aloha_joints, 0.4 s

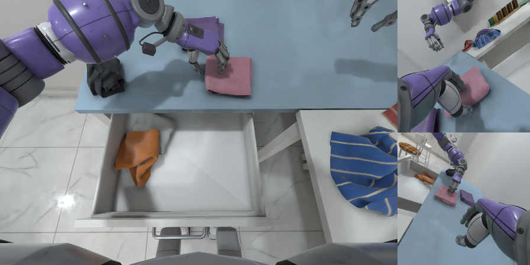R joints 96 66 -53 70 114 -87 -67, 523 -384 987, 2 6 -100, 34 94 7, 30, tips 15 24 124, 21 70 126, 4 69 125, -13 70 122. L joints 92 30 -76 84 -72 52 123, 507 -35 852, -1 -25 -97, 5 97 -25, 40, tips 15 -19 124, 21 -74 125, 4 -74 125, -12 -75 122. Torso joints 397. Base. Head 0 69. Camera 153 0 1250, 36 0 -93, 0 -100 0
[1.612, 0.516, -1.326, 1.458, -1.254, 0.914, 2.150, 0.42, 0.015, -0.019, 0.124, 0.021, -0.074, 0.125, 0.004, -0.074, 0.125, -0.012, -0.075, 0.122, 1.683, 1.155, -0.917, 1.224, 1.987, -1.521, -1.177, 0.31, 0.015, 0.024, 0.124, 0.021, 0.070, 0.126, 0.004, 0.069, 0.125, -0.013, 0.070, 0.122, 0.397, 0.000, 0.000, 0.000, -0.001, 1.200]

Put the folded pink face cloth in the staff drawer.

[1.596, 0.509, -1.327, 1.440, -1.255, 0.909, 2.129, 0.42, 0.015, -0.019, 0.124, 0.021, -0.074, 0.125, 0.004, -0.074, 0.125, -0.012, -0.075, 0.122, 1.683, 1.155, -0.917, 1.224, 1.987, -1.521, -1.177, 0.31, 0.015, 0.025, 0.124, 0.021, 0.070, 0.126, 0.004, 0.069, 0.125, -0.013, 0.070, 0.122, 0.397, 0.000, 0.000, 0.000, -0.001, 1.200]
